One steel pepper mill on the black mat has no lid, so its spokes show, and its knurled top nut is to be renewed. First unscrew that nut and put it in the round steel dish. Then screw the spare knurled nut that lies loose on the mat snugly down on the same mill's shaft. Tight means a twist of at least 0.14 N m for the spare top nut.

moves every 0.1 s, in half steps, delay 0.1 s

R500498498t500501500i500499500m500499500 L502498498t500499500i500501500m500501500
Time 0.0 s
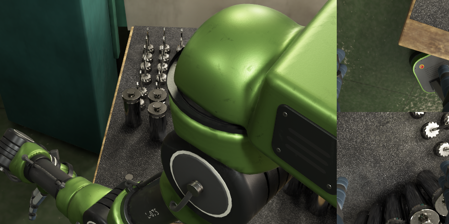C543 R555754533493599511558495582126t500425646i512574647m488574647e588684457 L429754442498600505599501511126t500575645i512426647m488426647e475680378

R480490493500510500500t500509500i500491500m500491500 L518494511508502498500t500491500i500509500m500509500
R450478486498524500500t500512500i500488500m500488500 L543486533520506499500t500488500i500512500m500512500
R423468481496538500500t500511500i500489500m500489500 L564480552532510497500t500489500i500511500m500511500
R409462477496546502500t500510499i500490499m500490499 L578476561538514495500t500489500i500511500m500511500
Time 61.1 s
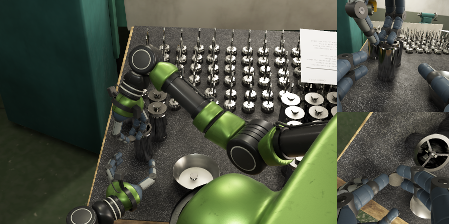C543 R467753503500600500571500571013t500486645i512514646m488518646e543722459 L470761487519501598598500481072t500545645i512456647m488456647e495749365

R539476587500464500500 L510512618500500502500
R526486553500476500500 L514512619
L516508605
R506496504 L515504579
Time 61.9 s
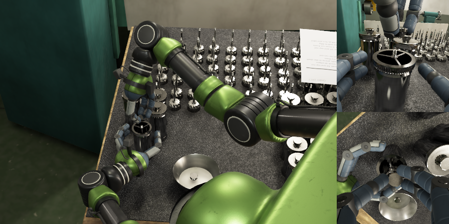C543 R473749517500600499556500583013t500486645i512514646m488518646e542710470 L473764515520501598598500480072t500545645i512456647m488456647e485735392

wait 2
L502496496t500495500i500505500m500505500
L502496494
Lt500495500i500505500
L500500494t500495500i500505500m500505500
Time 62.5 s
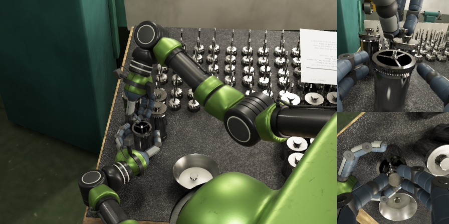C543 R473749517500600500556500583013t500486645i512514646m488518646e542710470 L473764515520502598598500480066t500542645i512459647m488459647e485735392

R502498498 Lt500495500i500505500m500505500
Lt500495500i500505500m500505500
Lt500495500i500505500m500505500
Lt500495500i500505500m500505500
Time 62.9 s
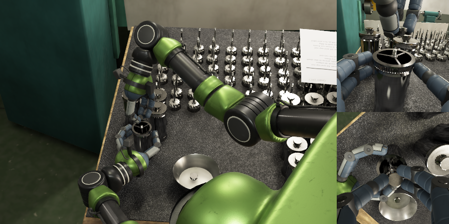C543 R473749517500600500556500583013t500486645i512514646m488518646e542710471 L473765515519502598598500480055t500537645i512464647m488464647e485735392

Lt500495500i500505500m500505500
Lt500500501i500499500m500506500
L502500498t500501500i500499500m500506500
Lt500494499i500505499m500504499
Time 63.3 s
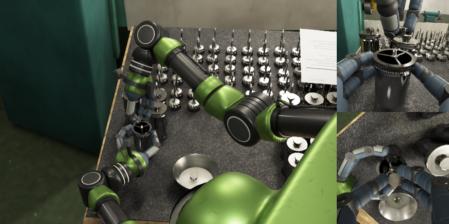C543 R473749517500600500556500583013t500486645i512514646m488518646e542710471 L473765514519502598598500481050t500534646i512466647m488469647e485735392

L502502498t500482495i500514497m500512497
L504504498t500472491i500521495m500519494
Lt500471489i500522494m500522493
Lt500472490i500523494m500522493
Lm500523493
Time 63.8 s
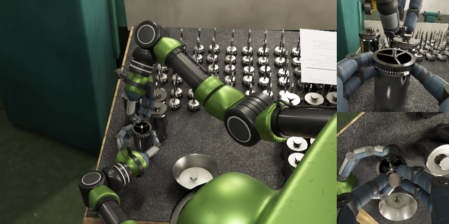C543 R473749517500600500556500583013t500486645i512514646m488518646e542710471 L473765515519501598598501481045t500531645i512467646m488470647e485735392

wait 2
R496508494
R494516490
R494522490
R496522494
R498518496
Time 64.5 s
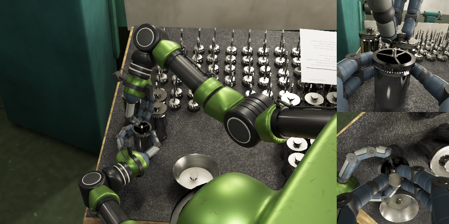C543 R472752516500600499556500583013t500486645i512514646m488518646e542711470 L473765515519501598598501481045t500531645i512467646m488470647e485735392

R500514498
R502512498
R502510498
hold
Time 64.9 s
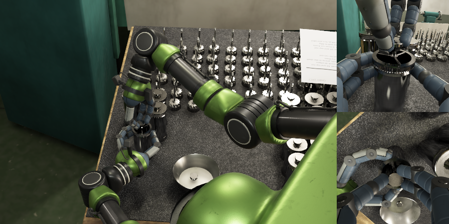C543 R472754516500600500556500583013t500486645i512514646m488518646e542711470 L473765515519501598598501481045t500531645i512467646m488470647e485735392

hold
hold
R500502498502514502500t500508497i500494498m500493498
R500502498502530502500t500509497m500492498
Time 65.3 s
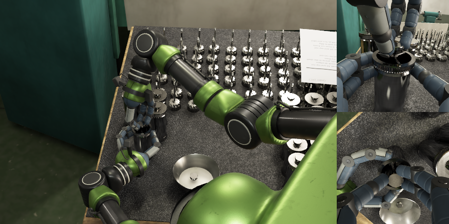C543 R472755516500600500557500582013t500486645i512513646m488518646e542712469 L473765515519501598598501481045t500531644i512467646m488470647e485735392

R500502500500552500500
R502502500500566500500
R502502502500578500500
R502502502500582500500
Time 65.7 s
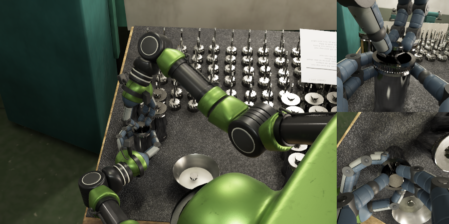C543 R472755516500600500580500560012t500486645i512513646m488518646e545718466 L473765515519501598598501481045t500531645i512467646m488470647e485735392

R502502500500584502500
R502502500500584502500
R502502500500584502500
R502500500500584500500
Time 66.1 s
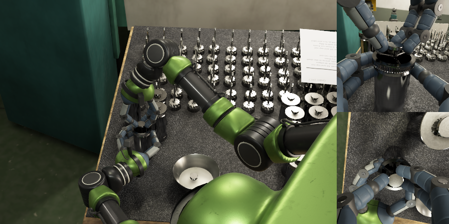C543 R472755517500600500597500524012t500486645i512513646m488518646e548723463 L473765515519501598598501481045t500531644i512467646m488470647e485735392

R502500500500586500500
R502502500500584500500
R500500498502572502500
R500500498502558502500
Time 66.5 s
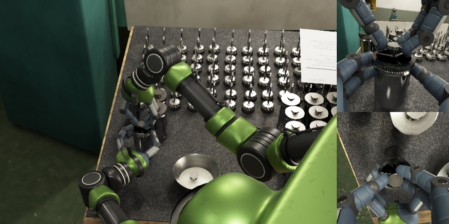C543 R472755517500600500596500473012t500486645i512513646m488518646e550728457 L473765515519501598598501481045t500531644i512467646m488470647e485735392

R500502498502538502500
hold
R500500498500508500500
hold
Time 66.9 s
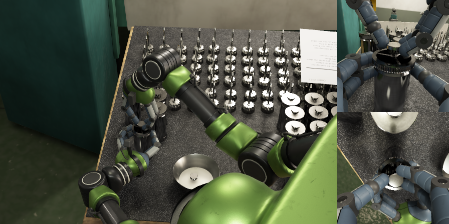C543 R473755517500600500591501458012t500486645i512513646m488518646e550729456 L473765515519501598598501481045t500531644i512467646m488470647e485735392

hold
hold
R498500498500498500500t500504498i500497499m500496499
R498500498500496500500t500501500i500499500m500499500
R500500498500494500500t500498500i500501500m500501500
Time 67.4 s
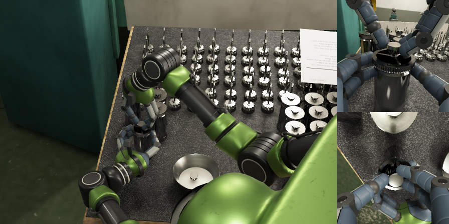C543 R472755517500600500591500458013t500486645i512514646m488519646e550729456 L473765515519501598598501481045t500531644i512467646m488470647e485735392

R500498498500492500500t500497500i500502500m500503500
R500492498500490500500t500496500i500504500m500504500
R500486496500486500500t500494500i500506500m500505500
R500482494500476500500t500494500i500506500m500503500
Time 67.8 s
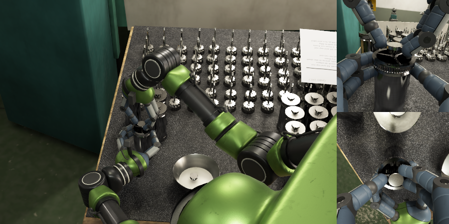C543 R472755517500600500593500463021t500482645i512518646m488523647e549728456 L473765515519501598598501481045t500531644i512467646m488470647e485735392

R502482494500470500500m500499500
R502486496500474500500i500502500
hold
R502496498 L500502496
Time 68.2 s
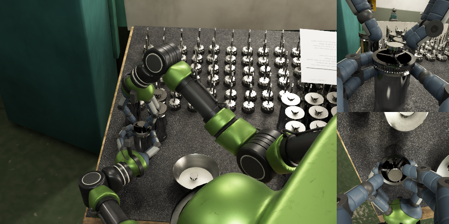C543 R472752516500600500597500476027t500478645i512522646m488523647e549728457 L473765515519501598598501481045t500531644i512467646m488470647e485735392

Rm500499500
hold
hold
R502498498500484500500t500504500i500496500m500495500
R502498498500466500500
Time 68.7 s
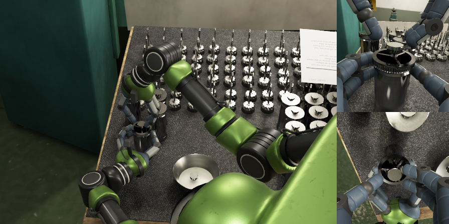C543 R472752516500600500597500478027t500478645i512522646m488521647e549727458 L473765515519501598598501481045t500531645i512467646m488470647e485735392

R502498498500434500500i500496500m500495500
R502498498500406500500t500504501i500496500m500495500
R500498496500386502500i500496500m500495500
R500498498500376502500t500504500i500496500
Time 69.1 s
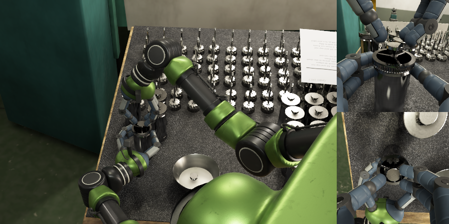C543 R473752516501600500597499523015t500483646i512516646m488515647e548723462 L473765515519501598598501481045t500531645i512467646m488470647e485735392

R500496498500374502500t500503499m500497499
R500496496498380502500t500509496i500493498m500493497
R500496496498412502500t500502499i500499499m500498499
R500498496t500505498i500496499m500496499
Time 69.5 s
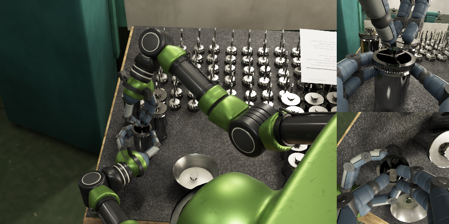C543 R473752516501600501567499574005t500489644i512512646m488510645e544716467 L473765515519501598598501481045t500531645i512467646m488470647e485735392

R502508498t500507497i500495498m500495498
R502516498500502500500t500507498
R500516500500544500500t500495503i500503502m500505502
R500510500500590500500
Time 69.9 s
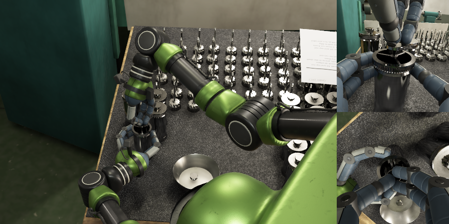C543 R473753516500600500558500581000t500495641i512507643m488506643e543713469 L473765515519501598598501481045t500531644i512467646m488470647e485735392

R500510498500626500500t500491504i500507504m500509504
R500512498500644500500t500490504i500508504m500509504
R500512498500650500500t500489504i500509504m500509504
R500510498500644502500t500488504i500510504m500510504
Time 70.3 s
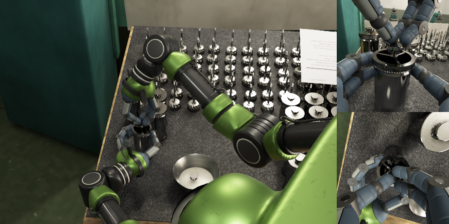C543 R473753516501600501596499529000t500492643i512508645m488509645e547721464 L473765515519501598598501481045t500531645i512467646m488470647e485734392

R500504498500606502500t500488504
R500496498500552502500t500498501i500510504m500510504
R502494496500480502500t500504499i500511504
R504496496500418500500m500509503
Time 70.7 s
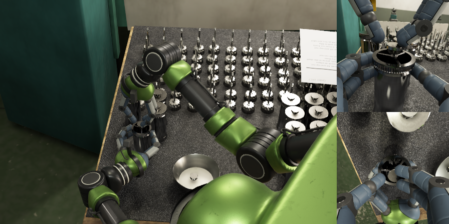C543 R472752516500600500597500478015t500481647i512513647m488513647e549727458 L473765515520501598598501480045t500531644i512467646m488470647e485734392

R504496496500378502500i500500499m500501500
R500494496500360502500i500495498m500496498
R500496496500354502500i500494498m500494498 Lt500474492i500524494
R500496496498358502500
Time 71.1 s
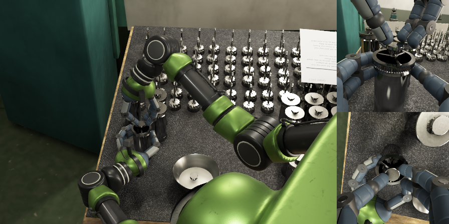C543 R473752516501600500592499540014t500485646i512516648m488517648e548723463 L473765515519501598598501481045t500531644i512467646m488470647e485735392

R500506496498396502500i500498499
R500514498498448502500
R500514498500522502500
R500508500500584500500
